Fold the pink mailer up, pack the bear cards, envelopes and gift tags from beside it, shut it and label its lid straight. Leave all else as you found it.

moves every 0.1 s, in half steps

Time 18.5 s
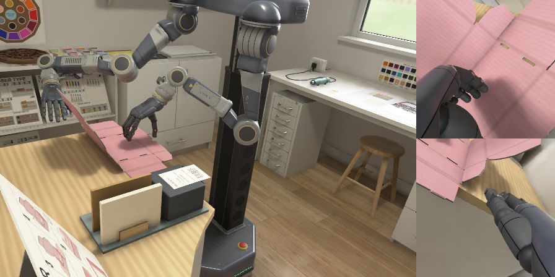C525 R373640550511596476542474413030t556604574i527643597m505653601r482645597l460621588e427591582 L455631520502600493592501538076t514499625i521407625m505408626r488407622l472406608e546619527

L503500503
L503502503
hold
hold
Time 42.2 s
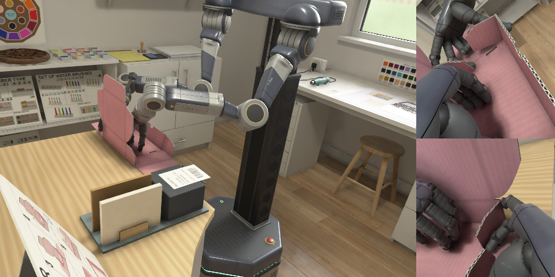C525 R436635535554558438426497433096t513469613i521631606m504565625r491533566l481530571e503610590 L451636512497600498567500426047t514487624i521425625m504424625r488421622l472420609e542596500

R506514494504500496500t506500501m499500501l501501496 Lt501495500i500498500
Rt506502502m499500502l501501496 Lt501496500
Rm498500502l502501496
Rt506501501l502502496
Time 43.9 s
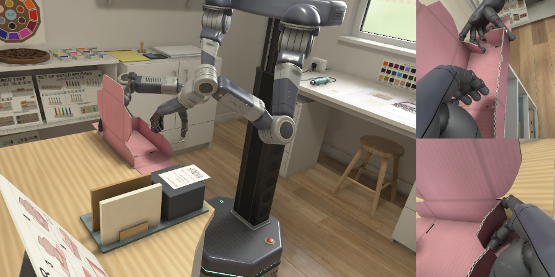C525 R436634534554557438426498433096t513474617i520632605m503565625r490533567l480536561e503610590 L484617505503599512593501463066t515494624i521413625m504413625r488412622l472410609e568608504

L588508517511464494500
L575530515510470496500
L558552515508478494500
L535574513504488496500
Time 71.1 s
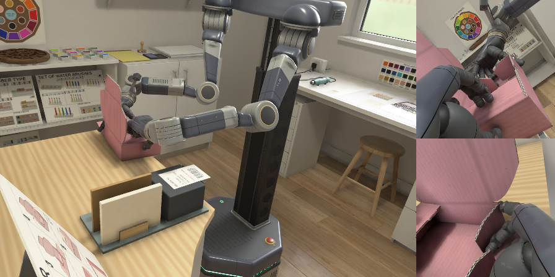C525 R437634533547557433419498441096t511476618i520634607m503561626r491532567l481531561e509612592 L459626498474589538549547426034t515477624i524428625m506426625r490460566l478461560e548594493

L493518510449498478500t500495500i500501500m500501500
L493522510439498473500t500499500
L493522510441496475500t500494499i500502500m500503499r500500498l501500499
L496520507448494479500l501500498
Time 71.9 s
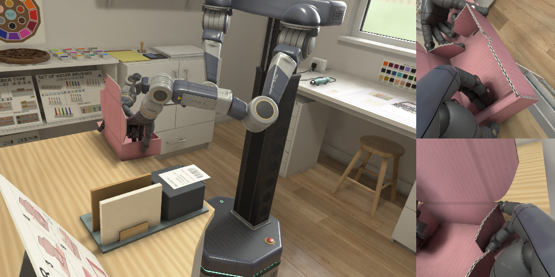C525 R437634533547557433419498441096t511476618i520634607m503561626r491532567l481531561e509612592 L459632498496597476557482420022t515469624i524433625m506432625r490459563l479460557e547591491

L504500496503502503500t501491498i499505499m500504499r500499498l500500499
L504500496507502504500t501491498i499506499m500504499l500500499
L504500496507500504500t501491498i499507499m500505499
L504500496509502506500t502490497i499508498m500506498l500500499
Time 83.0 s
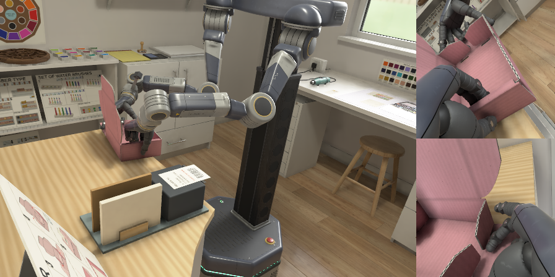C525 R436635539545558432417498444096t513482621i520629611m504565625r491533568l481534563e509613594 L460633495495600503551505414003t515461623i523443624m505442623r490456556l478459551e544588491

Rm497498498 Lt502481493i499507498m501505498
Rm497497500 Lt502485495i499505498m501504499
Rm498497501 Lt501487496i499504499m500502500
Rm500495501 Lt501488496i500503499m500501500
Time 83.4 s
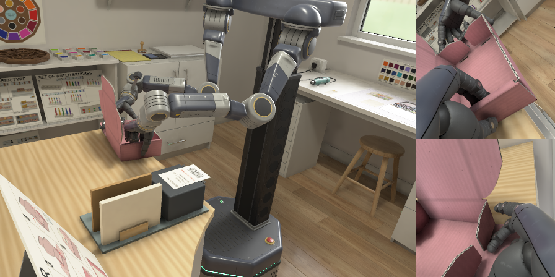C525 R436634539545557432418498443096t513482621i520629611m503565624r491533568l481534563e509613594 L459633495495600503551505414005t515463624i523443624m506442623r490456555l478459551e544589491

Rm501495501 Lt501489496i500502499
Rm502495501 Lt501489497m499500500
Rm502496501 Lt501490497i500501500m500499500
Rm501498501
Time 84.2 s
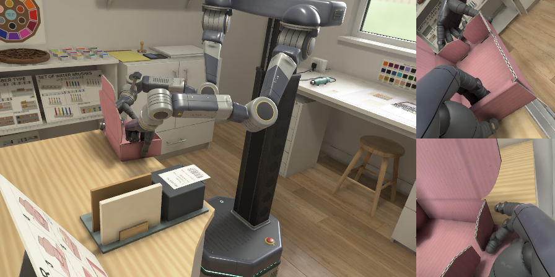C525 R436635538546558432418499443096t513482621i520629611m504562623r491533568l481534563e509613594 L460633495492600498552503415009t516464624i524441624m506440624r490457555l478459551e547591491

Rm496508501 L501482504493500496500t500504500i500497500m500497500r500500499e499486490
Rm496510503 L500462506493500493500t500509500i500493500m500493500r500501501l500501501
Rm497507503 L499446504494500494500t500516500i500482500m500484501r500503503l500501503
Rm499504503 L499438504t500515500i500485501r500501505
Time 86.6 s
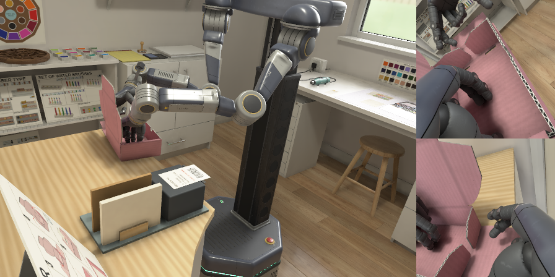C525 R435628549540558429413500451096t514487622i524611622m505595627r491536567l480536561e512615599 L451636507496600498552500415046t515484625i523424625m506423625r491460565l479460559e538588495

Rt501502501m501516498l499504497
Rr500503499l500503499 Lt500501500
Rm500503499 Li501495500
Rr500501501
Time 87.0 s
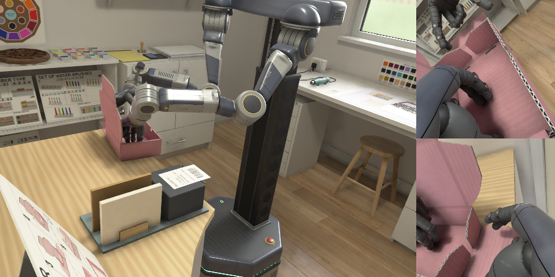C525 R435628549540558429413500451096t515488623i524606624m506606625r491540565l479539560e512615599 L451636507496600498552501415046t515484624i524423625m506423625r491460565l479460559e539588495

Re499506516
Re497512537
Re496514547
Re496512544 Li500495501
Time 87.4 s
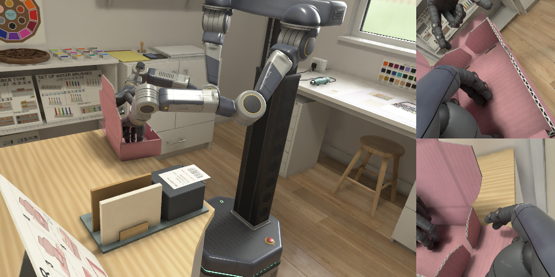C525 R435628549540558429413500451096t515488623i524606624m506606625r490540566l479539560e511617605 L451636507496600498552500415046t515484624i524423625m506423625r491460565l479460559e538588495

Re496508538
Re496506533 Lt499501500
Re496504527
Re496504524 Li501494500
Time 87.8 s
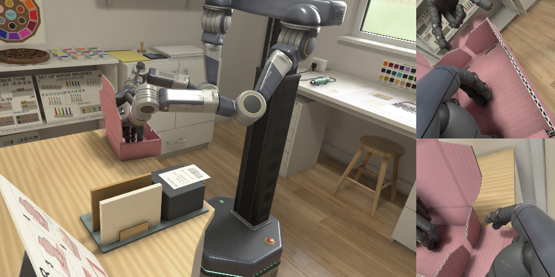C525 R435628549540558429413500451096t515488623i524606624m506606625r490540566l479539560e510618613 L451636507496600499552501415046t515484624i524423625m506423625r491460565l479460559e539588495

R500502500e496504521
Re496502518
Lt499502501i501494501
Re496502516 L504518501
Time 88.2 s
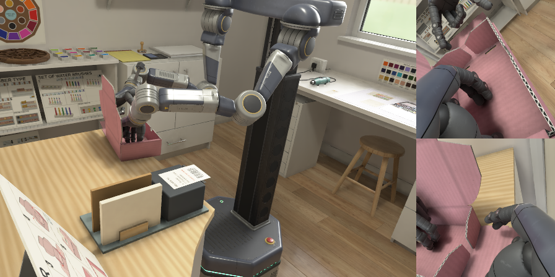C525 R435628549540558429413500451096t515488623i524606624m506606625r490540566l479539560e509619617 L451636507496600498552500415046t515484624i524423625m506423625r491460565l479460559e539588495

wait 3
Li500493501
hold
Lt499503500
R510500516500502500500t500506501i500489501m500493500 Li500493500
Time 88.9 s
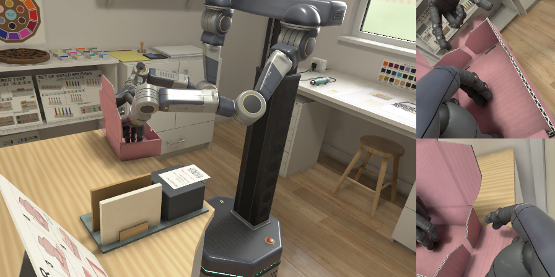C525 R435628549540558429413500451096t515488623i524606624m506606625r490540566l479539560e509619618 L451636507496600498552501415046t515483625i524423626m506423625r491460565l479460559e538588495

R533502555504506501500t500511501i500484501m500488500
R547504589509508506500t500512501i500486501m500488500 Lt499503500
R539504597511510506500t500512500i500487500m500488500
R516506592511510506500t500512500i500487500m500488500
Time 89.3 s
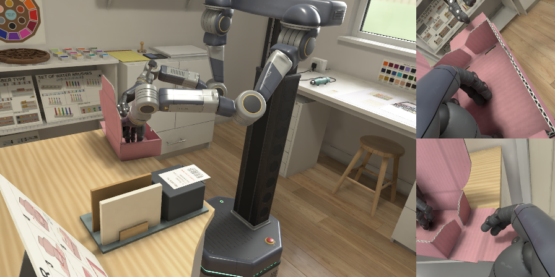C525 R443629565534563430410500456073t515502625i524587626m506592625r490540566l479539560e521618629 L451636507496600498552500415047t515484624i523422625m506423625r491460565l479460559e538588495

R490508581513510507500t500512500i500489500m500488500
R476520564506510503500t500512500i500495500m500488500
R479552541483504492500t500511500i500495500m500490500 Li501495500
R487576521470500487500t500503500i500496500m500495500
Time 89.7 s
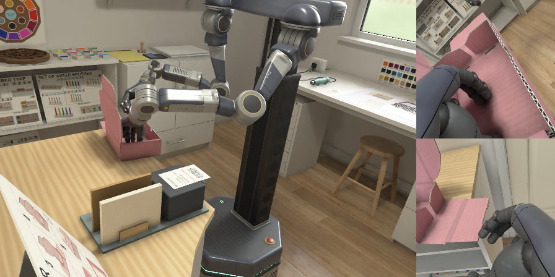C525 R439635579530563428408500462044t515517625i524576625m506576625r490540566l479539560e523618629 L451636507496600498552501415047t515484624i523422625m506423625r491460565l479460559e538588495

R497576503477500492500t500503500m500497500
R507558479490502496500l500500499 Li501495501
R521528448t500509499i499496499m500495499r500501498l500500498 Li501495501
R527496436500500500500t500502500i500499500m500499500r499500500l500500499
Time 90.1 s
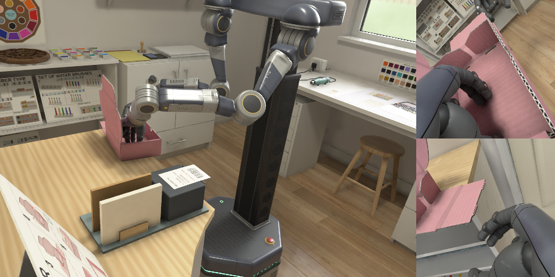C525 R441647574532553421407500462036t515521624i524572625m506572625r490540565l479539559e525618631 L451636507496600498552500415047t515485624i524422625m506423625r491460565l479460559e538588495

R517468458t500499500i500501500m500501500 Li501495501
R507454479r500500501l500500501
R506448480 Li501496501
R507448473
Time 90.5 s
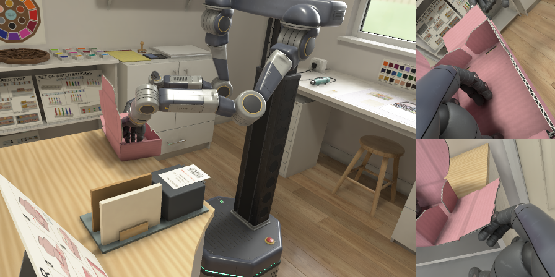C525 R443638567532553421407500463037t515521624i524573625m506573625r490540566l479539560e527617633 L451636507496600499552501415047t515485624i524422626m506423625r491460565l479460559e538588495

R507452465501500501500
R501460462501492510500
R489476469502470533500
R479488476502452552500
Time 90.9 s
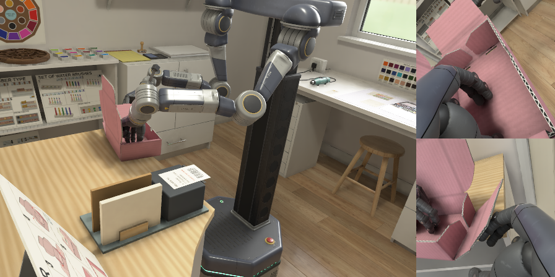C525 R443630560533558425412490453037t515520624i523572625m506573625r490540566l479539560e522618630 L451636507496600499552501415047t515485624i524422626m506423625r491460565l479460559e538588495

R474490477500448559500
R477490477500446559500i501502501
R479490479502446558500 Lt498501501i500495500
R479492479502448558500
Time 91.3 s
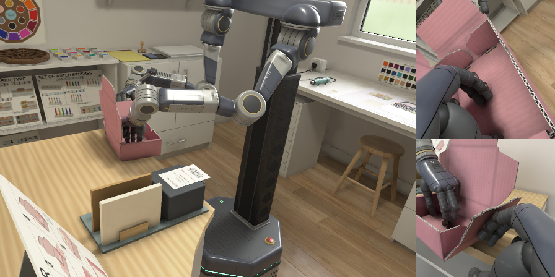C525 R438628555531573439450458424037t515520624i524573626m506573625r490540566l479539560e506619617 L451636507496600499552501415047t515484624i524422626m506423625r491460565l479460559e539589495

R479492479500448559500i500502500 Li500496500
R479492479502448561500
R479492479502448561500 Lt499502500
R486492475502454549500
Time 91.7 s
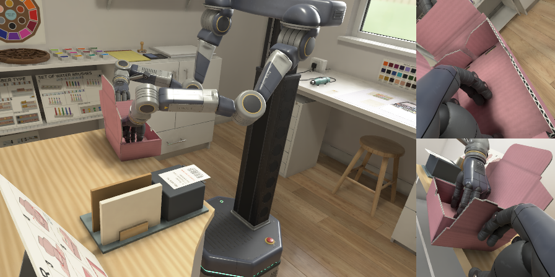C525 R432627551517585450507448415038t515520624i524574626m506573625r490540566l479539560e491615609 L451636507497600498552500415047t515484625i524421625m506423625r491460565l479460559e538588495

R501490470500468525500
R513486467501480507500i500499500 Lt499501500i500497500
R515480465500484500500m501501501 Li500498500
R515474462496484499500
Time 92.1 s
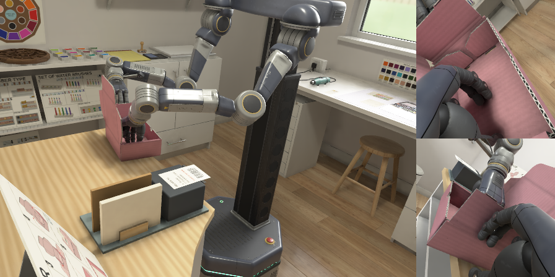C525 R433624544517587453529450418037t515520624i524574626m506572625r490540566l479539560e485612605 L451636507497600498552500415048t515485625i524421625m506423625r491460565l479460559e538588495

R520478457490482496500
R521488456489484494500
R518504462489488494500m500503500 Lt499500500
R514520472494492497500i501508501 Li501498501
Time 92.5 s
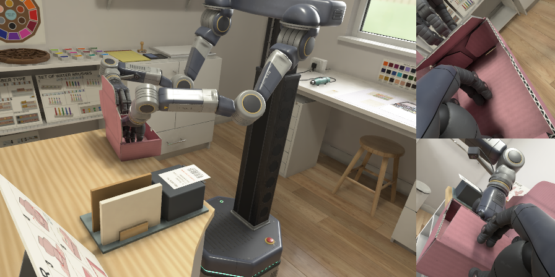C525 R437621536525582449536443426035t515520624i523569625m507572625r490540566l479539560e482609602 L451636508497600498552500415048t515485624i524422625m506423625r491460565l479460559e538588495

R510526482507496504500m500502500
R504524490516500507500i500506501m499500500
R503512497i500501500m500500501 Li500499500
R501504499i500498500 Lt499500500
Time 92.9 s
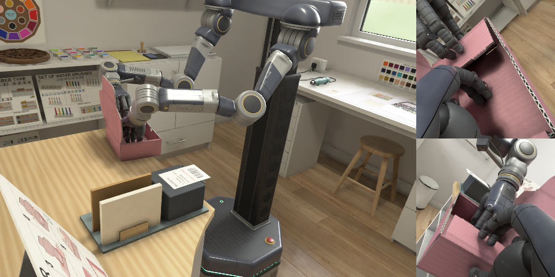C525 R439625534524585454539448424039t515520624i524576626m506574625r490540566l479539560e482609601 L451636507496600499552501415048t515485624i524421626m506423625r491460565l479460559e539589495

hold
hold
R504510493523500517500t500502500i500497500 Lt499499500i500500501
R507520487545500534500t500505500i500494500
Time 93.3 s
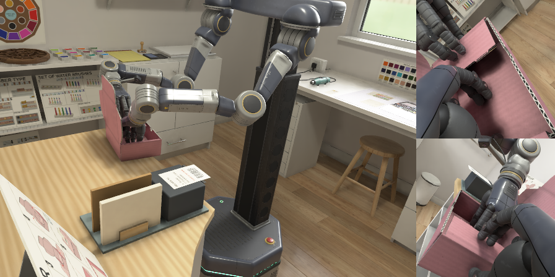C525 R439626533519590460541456421037t515521624i524573626m507574625r490540566l479539560e482609601 L451636508496600498552500415048t515485624i524422625m506423625r491460565l479460559e539589495

R507522487554502539500i500494500
R506522491552504541500t500501500i499500500
R506522494545506537500t500506498i499498499m500496498r500500499l500500499
R503516497537506531500t500506499i499497499m500496499r500500498l500500498 Lt499499500i501501500
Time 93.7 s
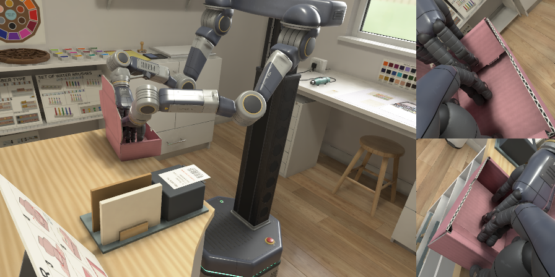C525 R439631533491600497545502411031t515525624i523570625m507572625r490540566l479539559e483609599 L451636507496600499552501415047t515484624i524421626m506423625r491460565l479460559e539589495

R500510500523504525500i500496499m500496499
R500506503510502518500t501504500i500497500r500501498
R499504504t501505499i500496500m499499500l501500499 Li500502500
R497504503499500501500t501506499i500495500m499498500r500501498l501500498 Lm500498501
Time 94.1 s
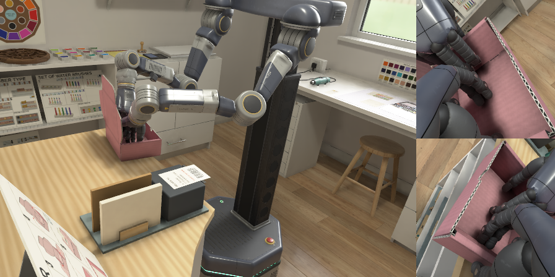C525 R439632534477597508542517411023t515529624i524566625m506568624r490541563l479539558e484609599 L451636507496600499553501415047t515484624i524421626m506423625r491460565l479460559e539589495

R496502504494500497500t500506499i500495499m500497500 Li500502500
R497500506493500496500t500507499i499494499m500497500
R496500507491498494500t500508498i499493498m500496499l500501499 Li500503500
R496500507489498494500t501509497i499491498m500494498r500500499
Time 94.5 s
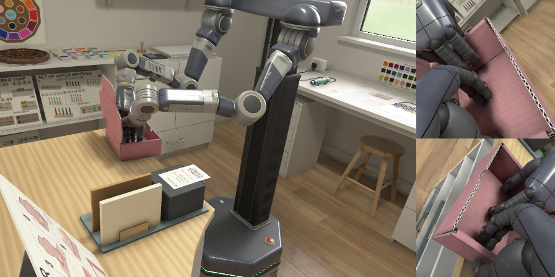C525 R438631534479598503544512411020t515531623i524566625m506566625r490541562l479540556e485610600 L451636507496600499552501415048t515485624i524421625m506422626r491460565l479460559e539589495

R497498506487498493500t501510498i499490498 Lt499498501
R499498504487498493500t501510498i498490498m500494498 Lm500500499
R497498503493498496500t501511497i498489497m500493498r499500499l500500499
Rt501513496i498488497m499492498
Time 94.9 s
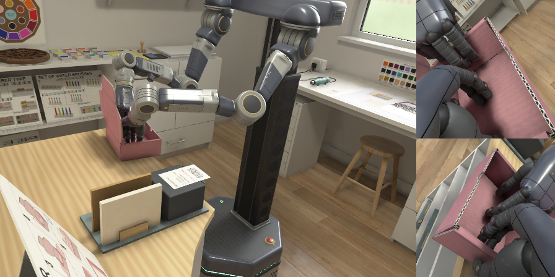C525 R438631534483598495545503411017t515533623i524565626m507565624r490541561l479540555e485611602 L451636507497600498552500415048t515484625i524421626m506422625r491460565l479460559e539588495

Rt501514495i499487496m499491497 Li500504499
Rt501515495i498486496r500501499 Lt499498500
R499500501t502517494m500491496l500500499
R499500501496500499500 Li500499501
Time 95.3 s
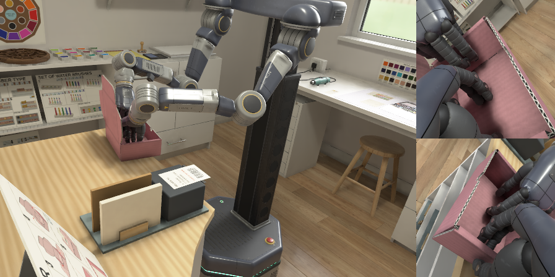C525 R438631534483598495545503411016t515533623i523564626m506564625r490542560l478540554e485611602 L451636507497600497552499415045t515483625i524425625m506422625r491460565l479460559e538588495

R499500501494500497500t502519493i498485495m500490496r500500499
Li500498501
R499500501499500499500t502521492i498484494m499488495r500500499l501501499 Li500497500
Lt500499499i500496500
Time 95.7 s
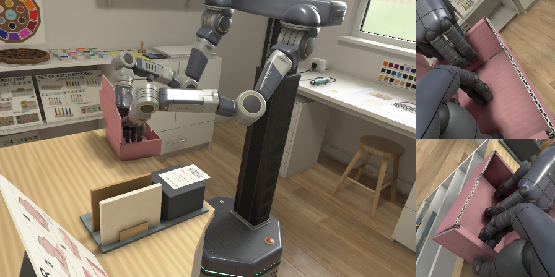C525 R438631534485599492545500411015t515533623i523564626m506563625r490542559l478541553e486611602 L451636507497600498552500415045t515483625i524425625m506422625r491460565l479460559e538588495

Rt503523491i498483494m499487495r500501499
R500500500 Li500496501
Rt503525490i498483494m500488495r500500499l500500499
Rt503526489m500489495r500500499 Lt500500501i500495501
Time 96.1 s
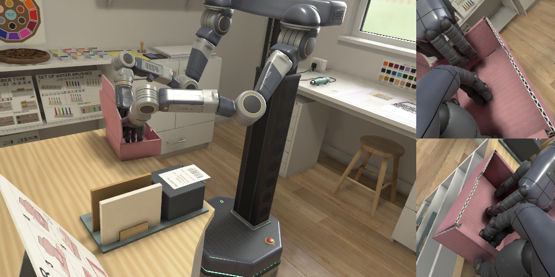C525 R438631535485599492545500411008t516536623i524558625m506559623r490542558l479541552e486611602 L451636507496600498552501415045t515484624i524425625m506422625r491460565l479460559e539589495

R501500499496498499500t503527489i497486495m499490495r500500499
R501498499494498497500t503527488m499491495r500501499 Li500493501
R500498500494498497500i497488495m499490496l500501499
R501500499i498487494m500490495r500501499 Li500493501
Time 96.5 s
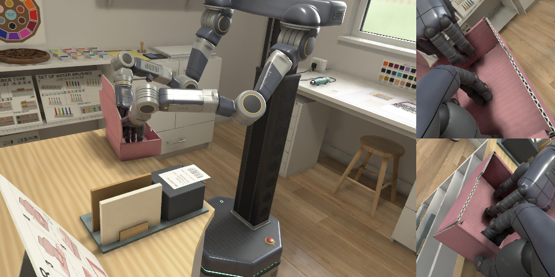C525 R438631535486598489546497411004t515538623i523556624m505557623r490543557l478542551e486611603 L451636507497600498552500415045t515484624i524425625m506422625r491460565l479460559e538588495

Rm500489495 Li500492501
hold
Li500492501
Li500491501
hold
R500504497503500494500 Lt501501500i500491501
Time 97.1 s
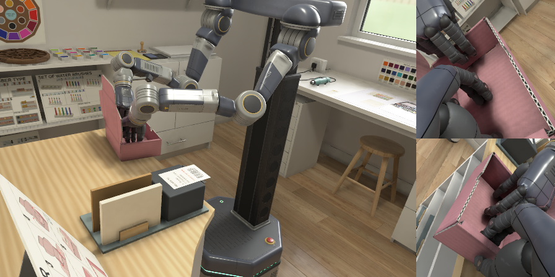C525 R438631535486598489546496411004t515538623i524556624m506557623r490543556l478542551e486611603 L451636507497600498552500415045t515483624i523424625m506422625r491460565l479460559e539588495

R497508497508500486500 Lt501502500
R497518497510498482500 Li500491500
R497528497508498480500 Li501490500
R497534497507500484500
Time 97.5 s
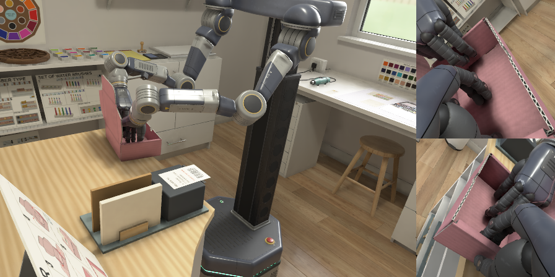C525 R437632535498600493546495411003t516538623i524556624m506557623r490543556l478542551e481608600 L451636507496600498552501415047t514484624i523420625m506422625r491460565l479460559e538588495

R499542499504500490500
R500542500503500494500 Lt501499500i501496500
R500540500504500496500 Lt501494500i500502500m500502500
Lt502490499i500505500m500504500r500500497l500500497
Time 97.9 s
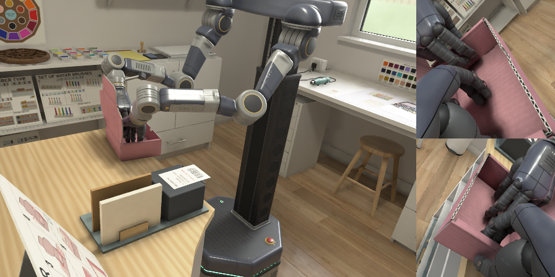C525 R437633535501600494546494411003t516538623i524556624m506557622r490544556l478542551e480607599 L451636507496600498552501415048t514483624i523419625m506422625r491460565l479460559e538588495

Lt502489499i500506500
Lt502491499r500500497
Rt502521491i498491497m499493498 Lt501498500r500500497l500500498
R500542500t502516494i498493498m500496499 Lt501502500m500499500l500500498
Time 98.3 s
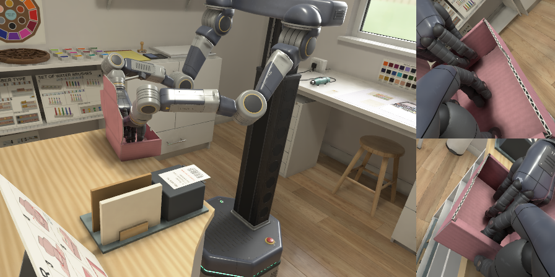C525 R437633535501600494546494411003t516538623i524556624m506557622r490544556l478542551e480607599 L451636508496600499552501415039t515477623i523421625m506426625r491460562l479460556e538589495

Rt501513496i498495499m500497500 Lt500503500i501503500r499499498l500499498
Rt501511497i499496499m500498500 Lt500504501m500498500r499498500l500499500
Rt501509497i499497499m500499500 Ll500500501
Rt501509498 Lt500504501r500500502l500501502
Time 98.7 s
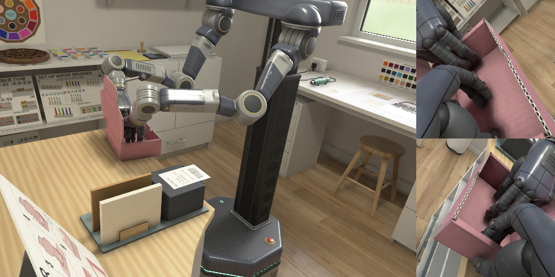C525 R437633535500600493546494412005t516536623i523556624m506557623r490544555l478542551e480608599 L451636508496600499552501415040t515478623i523422625m506424625r490459560l478459555e538589495

Rt500508498i500498499m499500500 Lt500505501i500501500m500499500r500501502l501501502
Rt500507498 Lr500501502
Rt500507498i500499500 Lr500500502l500500502
R503524503503502497500t500503499m501500500r500500501
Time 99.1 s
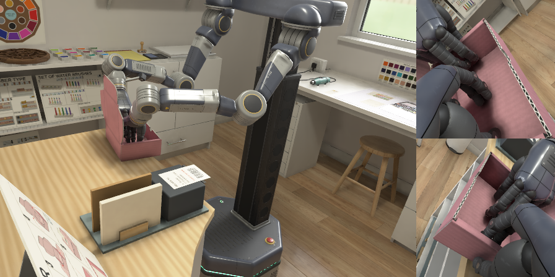C525 R437634534499600493546494412006t516535624i523556624m505557623r490544554l478542551e481608599 L451636508496600499552501415040t515478624i523422625m506423625r490460563l478461557e538589495

R506506503501502504500t500501500i499500500m501500500 Ll500500501
R507496501504500507500t500498500i500501500m500501500 Lr500500501
R506492500507500504500t500497500i500503500m500503500
R504478499508500503500t500496500i500504500m500504500r500500499 Lt499505501
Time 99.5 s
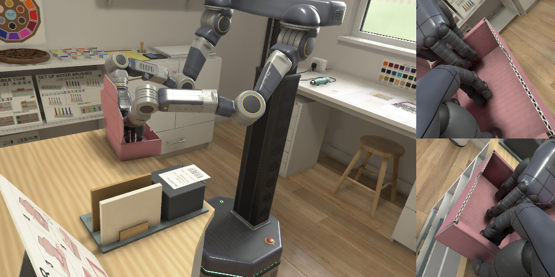C525 R438632535494600496546500411011t516533624i523558625m506560624r490544555l478542551e482609600 L451636508497600499552501415040t516478624i524422625m506423625r490460564l478461558e538589495

R503460497508500503500t500491500i500510500m500509501r500498502l500499502
R501444496t500485500i500517500m500516501r500499503l500499503 Ll501500501
R503436497t500487500i500515500m500514501r500498507l501498505
R499430516i500509501r500499504l501499503
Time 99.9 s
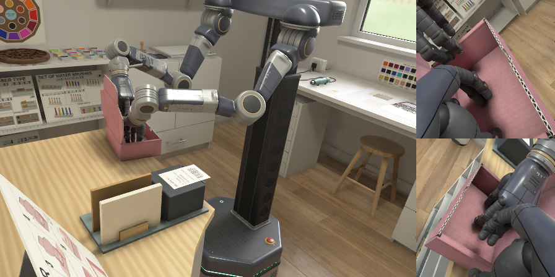C525 R438619535493600499546503411042t515518624i523576625m506576625r490541560l478540555e479606597 L451636508496600499552501415040t516478624i524422625m506423625r490460565l479461559e538589495

R492428542r500497504l501498503
R489446542m500501500r500498503l501499503
R494476520t500499501r500499503
R499496504503500500500l500500502
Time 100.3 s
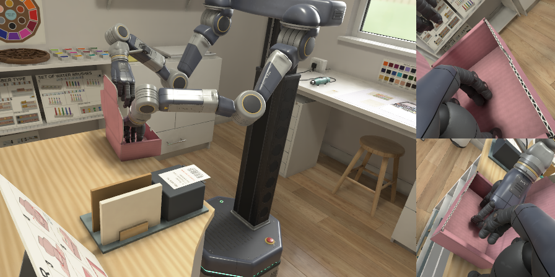C525 R436610542493600499546503411046t515516624i523577626m506577625r491539564l479539558e475603596 L451636508496600499552501415040t516478624i524422625m506423625r490460565l479461559e538589495

Rr500501501
Rr500501501l500500501
hold
Ri500501500
Rt500496501i500505501m500503501r499500502
Rt500488501i499515501m500510502r500497513l501498506
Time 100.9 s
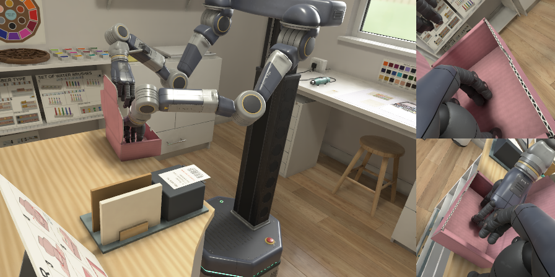C525 R436610541493600500546503411049t515515625i523579626m506578625r490540566l479539560e475603596 L451636508496600499552501415040t516478624i524422625m506423625r490460565l479461559e538589495

Rt500479499i498519500m499520501r498513542l500502529
Rt500478498i498517499m498522500r495548553l496528546
Rt500484497i499514497m498518498r497561537l493557536
Rr500549511l494556512
